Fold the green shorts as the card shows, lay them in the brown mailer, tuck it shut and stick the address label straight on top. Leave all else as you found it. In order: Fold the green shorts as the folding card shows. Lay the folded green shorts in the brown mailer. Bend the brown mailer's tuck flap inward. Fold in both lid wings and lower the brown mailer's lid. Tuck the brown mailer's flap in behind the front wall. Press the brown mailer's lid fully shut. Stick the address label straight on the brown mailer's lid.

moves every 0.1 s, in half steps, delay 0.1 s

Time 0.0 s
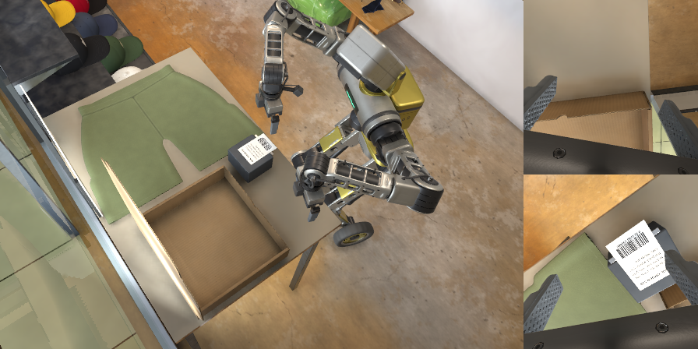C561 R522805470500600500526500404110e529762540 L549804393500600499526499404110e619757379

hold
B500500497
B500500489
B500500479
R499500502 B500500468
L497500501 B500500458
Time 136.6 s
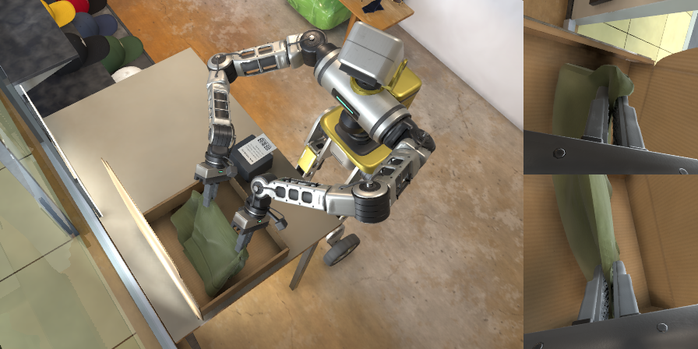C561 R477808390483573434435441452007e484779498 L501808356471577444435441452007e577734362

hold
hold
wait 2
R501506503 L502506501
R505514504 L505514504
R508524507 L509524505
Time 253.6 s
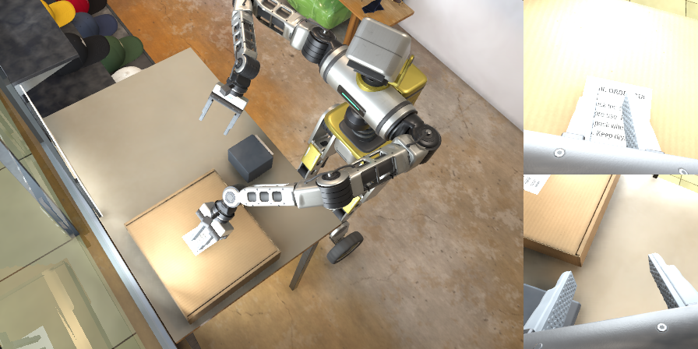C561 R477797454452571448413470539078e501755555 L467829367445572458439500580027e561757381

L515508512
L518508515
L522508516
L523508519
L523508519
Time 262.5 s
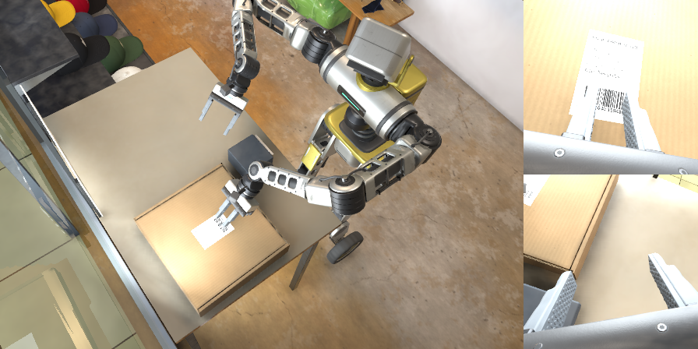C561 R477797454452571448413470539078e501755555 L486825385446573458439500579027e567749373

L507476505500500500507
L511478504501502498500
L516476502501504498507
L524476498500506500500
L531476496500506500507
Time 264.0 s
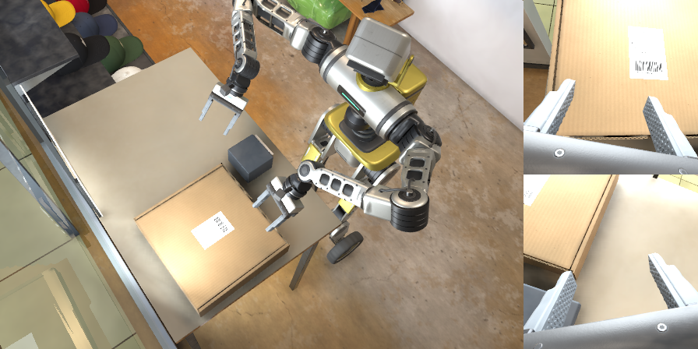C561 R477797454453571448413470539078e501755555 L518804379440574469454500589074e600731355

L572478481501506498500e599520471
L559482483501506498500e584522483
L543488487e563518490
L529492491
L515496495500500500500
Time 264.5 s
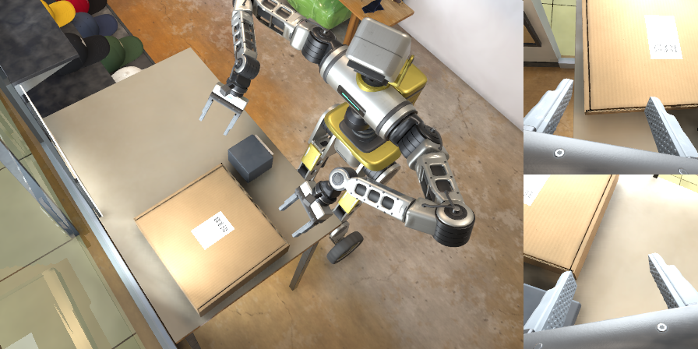C561 R477797454453571448413470539078e501755555 L536799374439575473460500591078e624735349

L505498498500500500503
hold
hold
hold
hold
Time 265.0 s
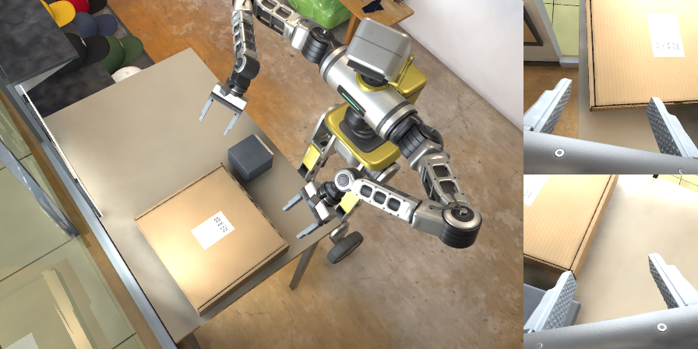C561 R477797454452571448413470539078e501755555 L538798374439575473460500591081e628736349

hold
hold
hold
hold
hold
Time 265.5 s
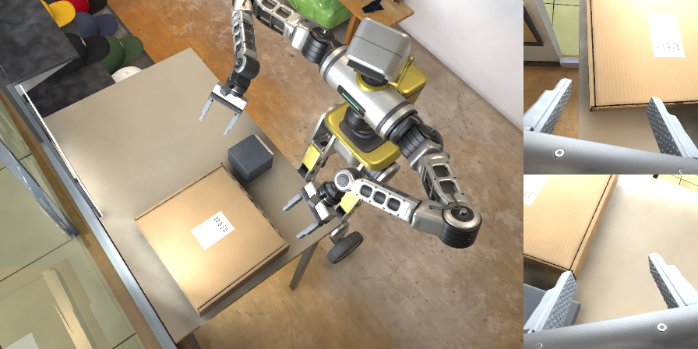C561 R477797454452571448413470539078e501755555 L538798373439575473459500591081e627736349

hold
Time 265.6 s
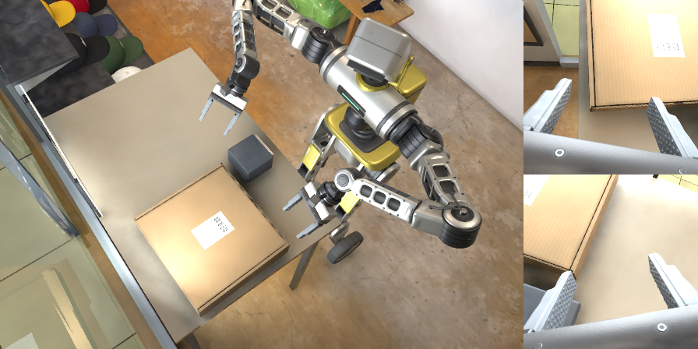C561 R477797454452571448413470539078e501755555 L538798373439575473459500591081e627736349

hold
hold
hold
hold
hold
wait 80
done
